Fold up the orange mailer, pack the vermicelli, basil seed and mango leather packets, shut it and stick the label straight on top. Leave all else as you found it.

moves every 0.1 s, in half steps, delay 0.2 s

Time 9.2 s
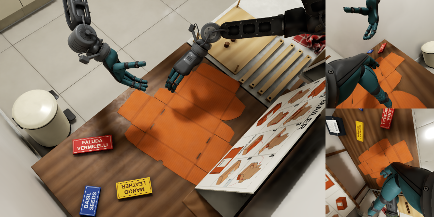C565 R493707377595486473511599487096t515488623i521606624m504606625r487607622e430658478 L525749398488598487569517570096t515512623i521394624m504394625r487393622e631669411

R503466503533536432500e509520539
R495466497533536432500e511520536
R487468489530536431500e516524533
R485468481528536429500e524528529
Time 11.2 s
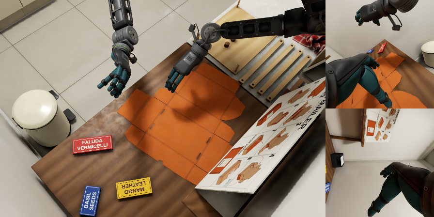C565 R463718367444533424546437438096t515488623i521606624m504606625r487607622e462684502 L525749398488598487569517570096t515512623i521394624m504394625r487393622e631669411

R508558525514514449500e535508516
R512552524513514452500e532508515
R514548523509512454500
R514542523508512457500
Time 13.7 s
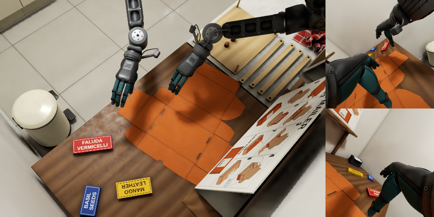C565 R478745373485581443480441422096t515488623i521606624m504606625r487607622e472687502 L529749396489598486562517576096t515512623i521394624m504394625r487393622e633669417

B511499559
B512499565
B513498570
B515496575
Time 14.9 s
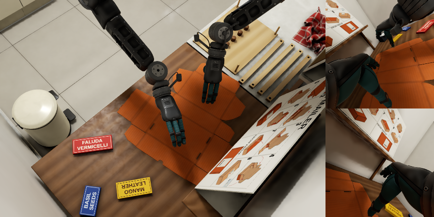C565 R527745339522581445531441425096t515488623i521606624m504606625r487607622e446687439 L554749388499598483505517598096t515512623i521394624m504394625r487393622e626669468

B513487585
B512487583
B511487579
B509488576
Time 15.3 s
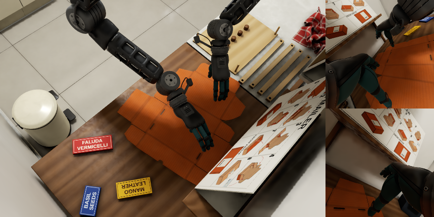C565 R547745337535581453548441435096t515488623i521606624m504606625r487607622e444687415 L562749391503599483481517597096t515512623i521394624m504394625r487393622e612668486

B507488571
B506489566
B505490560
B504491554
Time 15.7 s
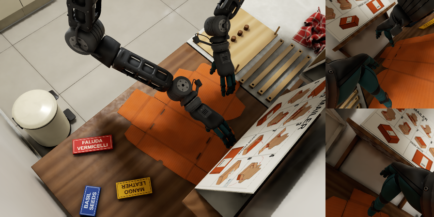C565 R565745341545581462562441447096t515488623i521606624m504606625r487607622e447687395 L567749397507599484459517590096t515512623i521394624m504394625r487393622e596668500

B503492547
B502493540
B502495533
B502496525
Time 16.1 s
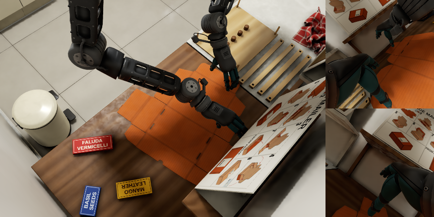C565 R574745345549581467567441455096t515488623i521606624m504606625r487607622e450687383 L569749401509598485449517584096t515512623i521394624m504394625r487393622e583669507

B501497517
B500498508
hold
hold
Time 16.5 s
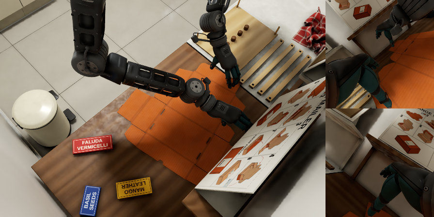C565 R577745348550581470570441459096t515488623i521606624m504606625r487607622e452687379 L570749403510598486444517581096t515512623i521394624m504394625r487393622e578669510

hold
hold
R509510494t500507501i500494501m500493500r500493500 L484510518t500494501i500506501m500507500r500507500
R520522489t500512501i500488501m500488500r500488500 L470522536t500489501i500512501m500512500r500512500
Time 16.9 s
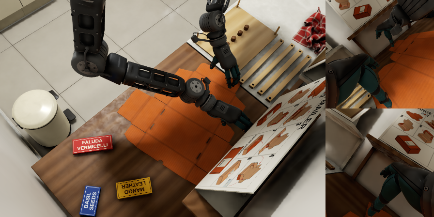C565 R577745348551581470570441459096t515488623i521606624m504606625r487607622e452687379 L570749403510598486444517581096t515512623i521394624m504394625r487393622e578669510

R525528486t500512501i500486501m500488500r500488500 L458528547t500488501i500514501m500512500r500512500
R524528488500498500500t500512500i500488500m500488500r500488500 L459528545t500487500i500512500m500512500r500512500
R523526484i500494500m500493500r500494500 L459528545500498500500i500506500m500507500r500506500
R523526486t500513500i500494500r500494500 L459528545t500488500i500506500r500507500
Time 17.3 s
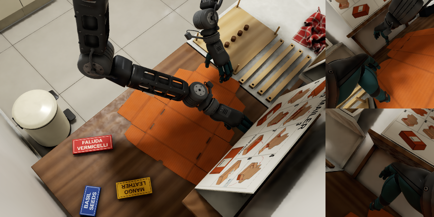C565 R582751344551581470570441459072t515503624i521589626m504591625r488591622e458688377 L562754412510598486444517581071t515497624i521411626m504409625r488409622e574666513

R523528486t500505500m500496500r500496500 L461526544t500496500m500504500
R523526486t500514500i500493500m500495500r500496500 L463526544t500486500i500507500m500505500r500504500
R518528487t502527496i500484499m500490499 L470528536t502473496i500515499m500510499
R513530493t500497500i500501500m500498500 L476530527t500502500i500499500m500502500
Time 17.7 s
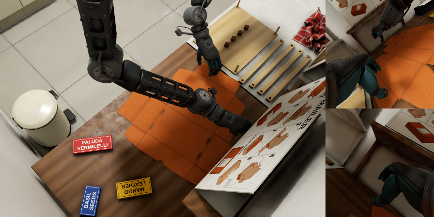C565 R587756342551581470570441459058t515512624i521584626m504586625r488586622e466688373 L555759420510598486444517581058t515488624i521416626m504414625r488414622e570664515

R507532496i500505500r500499500 L487532514i500495500
R503532497500498500500 L495534505
R502534500 L500534500
R500532498 L500532500
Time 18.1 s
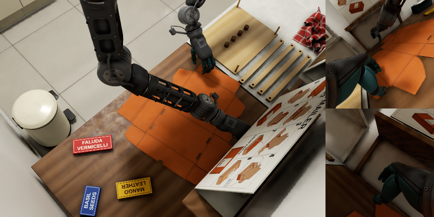C565 R588762341551581471570441460057t515512625i521584626m504584625r488585622e472687371 L551766424510598486444517581057t515488625i521416626m504416625r488415622e569666513

R500522500 L500520500t500501500
hold
hold
Lt500501500
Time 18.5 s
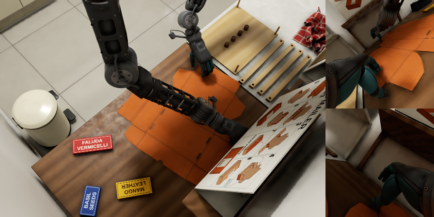C565 R589766340551581471570441460060t515510624i521584625m504584625r488585622e476686369 L551770424510598486444517581059t515490624i521416625m504416625r488415622e568668511

L500502502
R500504500 L500506502
R500500500 L500500500
hold
hold
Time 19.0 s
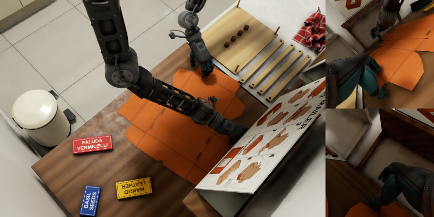C565 R589766340551581471570441460060t515510624i521584625m504584625r488585622e477686369 L551770424510599486443517581059t515490624i521416625m504416625r488415622e568668511

L500500500
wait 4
R500502502 L500502500
R500504502 L500504500
R500506500 L500506500
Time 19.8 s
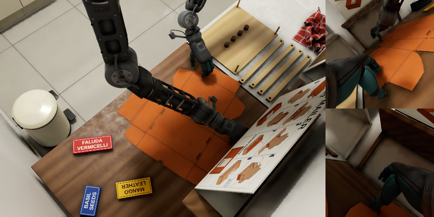C565 R588767341551581471570441460060t515510624i521584625m504584625r488585622e476686369 L551770424510599486444517581060t515491624i521416625m504416625r488415622e568668511

R500506498 Lt501500500
L500504500
R494506499 L503502495
R483504498 L505502488
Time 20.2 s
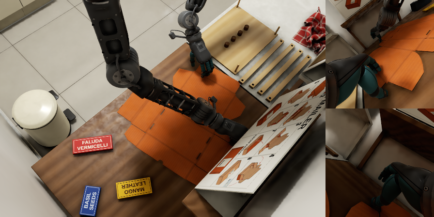C565 R589767341551581471570441460059t515510624i521584625m504584625r488585622e477686369 L551770424510599486444517581059t515490624i521416625m504416625r488415622e568668511

R471504493500502500500t499498500 L512504481t501500500
R461502485500502502500t499496500 L516504482498502499500
R452502481t499495500 L523502484498506499500
R440504475503500503500 L532502488498512499500t501495501
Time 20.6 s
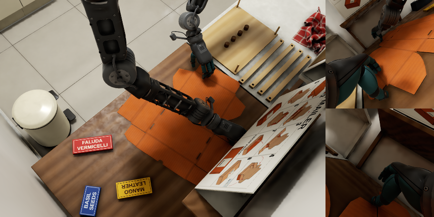C565 R584768339551581471570441459057t516512624i521584625m504584625r488585622e473687369 L553770422509599486444516581063t515494624i521416625m504416625r488415622e568669510

R434504473503500503500t499494500 L534504488498514499500
R430504474503500503500t498494500 L536504487498514499500t499495500
R427504479501500504500t498493500 L535504485498514499500t497494500
R426504485501500504500 L537504483500514498500
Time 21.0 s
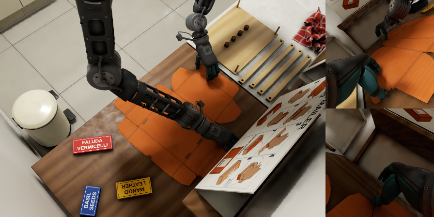C565 R572768334549583472571444458057t515512624i521584625m504584625r488585622e461686367 L558770419508599485451517586063t518494625i521416625m504416625r488415622e575668510

R428504491503500503500t499493500 L536502481500514498500t496494500
R426504493503500505500t500492500 L536502481498514499500
R426504500503500505500t501492500 L536502481498516499500
R424504508 L536504479498516499500
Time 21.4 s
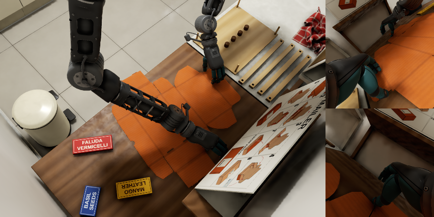C565 R557768331546584473573446457058t513511625i521584625m504584625r488585622e448684365 L565770416506599485460517590060t514491624i521416625m504416625r488415622e581668510

R426504516503500503500t502492499 L538504478500516498500
R429504521503500505500 L540504478500516498500
R433504529503500505500t503492499 L540502478498516499500
R434504535 L537502476498516499500t500496500
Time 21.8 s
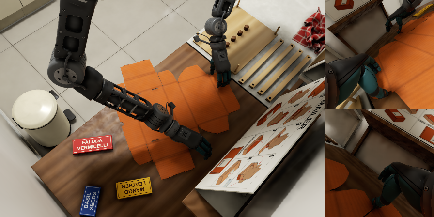C565 R542768334544586474574449457060t513509624i521584625m504584625r488585622e436680366 L572770412505599484470516594059t514490624i521416625m504416625r488415622e589668508

R435504538503500503500t503495500 L531502476498516500500
R436504542503500505500 L527502475498516500500
R439504544t503496501 L522502472498516499500
R439504544503500503500 L515502470498514499500t501498500
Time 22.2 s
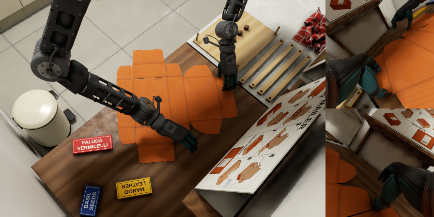C565 R530768341541588476576452456062t514507624i521584625m504584625r488585622e426676369 L578770407503599484481517597058t514490624i521416625m504416625r488415622e597668504

R438504542503500503500 L510502467498514500500
R438504542503500503500t502496500 L504502464498514500500
R438504542503500503500 L498502459498514500500
R435504538503500503500t501496500 L489502455498514500500
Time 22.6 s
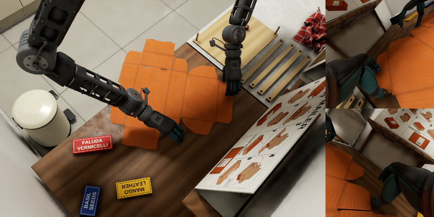C565 R517768349539589477577455455061t516508625i521584625m504584625r488585622e418671371 L580770401501599483491517598059t514490624i521416625m504416625r488415622e603669499

R432504535503500503500 L483504448498514500500t502498500
R431504531503500503500 L476502444500514500500
R432502527501500504500t500496500 L471502439500512500500
R433502522501500504500 L464502437498512500500t503498500
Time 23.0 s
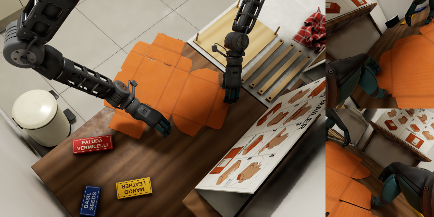C565 R504768356537591479578458454061t517509625i521584625m504584625r488585622e411665372 L577770392500599483501517599060t514491624i521416625m504416625r488415622e608672490

R435504520501500504500t499497500 L460502438498512500500
R438504517503500503500 L461502440498512500500t503498501
R441504510t499498499 L460502438498510500500t504498501
R444502507502500501500t499498499 L456504439498510500500
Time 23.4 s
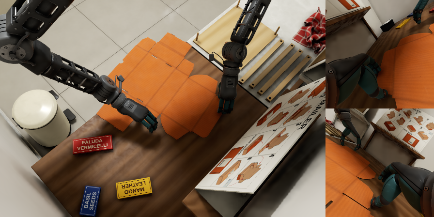C565 R490768360534592480579461454061t516508625i521584625m504584625r488585622e406660371 L569770378498599483510517598060t514491624i521416625m504416625r488415622e609677478

R448502506500500502500 L456504439499508502500
R451502504501500504500 L458504438499508502500
R464502503t499500500 L468504452498506500500t503496500
R482502500
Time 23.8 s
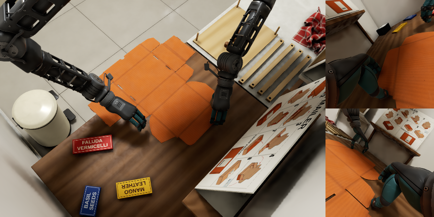C565 R480769361532593481580463453061t515508624i521584625m504584625r488585622e403655370 L560769366497599483516517597061t515492625i521416625m504416625r488415622e607680466

hold
L500502502
Rt501501501i500499500m500499500r500499500 Lt501498500i500501500m500501500r500501500
R500476500t501506501i500495500m500495500r500495500 L496482501500502500500t499500500i500505500m500505500r500505500
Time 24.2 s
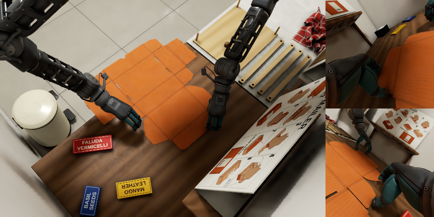C565 R479769361532593481580463453061t514509624i521584625m504584625r488585622e403654369 L559770364497599483517517597058t516489624i521416625m504416625r488415622e606681463

R498436500 L493450506500506500500
R491428523500500498500i500495500m500495500r500495500 L483444516501516498500t499494500i500502500m500501500r500504500
R481456558497500497500t500503500i500495500m500495500r500495500 L468468530505526497500t500483498i500506499m500503499
R474490595497502495500t500503500 L459492543507534496500t499500500i500501500m500501500
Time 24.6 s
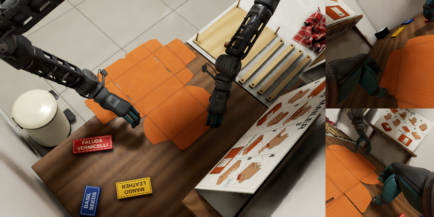C565 R478759362532593481580463453050t515514625i521579626m504579625r488580622e399647367 L558762366497599484522517596053t516488624i521420625m504420625r488419622e612678464

R469506610497502495500t500504500 L456500546507538496500t499503500m500501500e535478467
R470512612497502495500t500504499i500497499 L455500544507538494500e534480461
R468512615497502495500t501511498i500494499m500497499 L457500541507538494500t500502500i500499500
R468512615497502495500t500501500i500501500m499500500 L455500542507538496500
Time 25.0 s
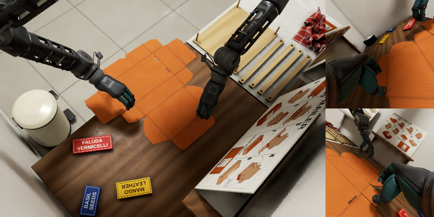C565 R472758383535591479578459453042t515518625i521575625m504575625r488576622e397649375 L549761375497599489546511588049t515485624i521421625m504421625r488420622e619674458

R468512615497502497500t500498500m500501500e512526559 L455500542507536496500
R470512612499504496500i500503501 L455500542507536496500
R468512613499504494500i500501500 L455498542509538494500
R468512615497502495500 L455498542509538494500
